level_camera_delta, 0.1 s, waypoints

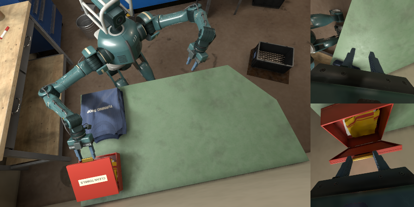R -423 837 59, 12 66 -74, 99 0 16, 60. L 146 779 557, -24 96 -13, 49 1 -87, 40. Base. Camera 1843, -7 92 38, 100 8 0

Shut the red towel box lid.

R498526515496500499495 L500500500500500500499 B500500500
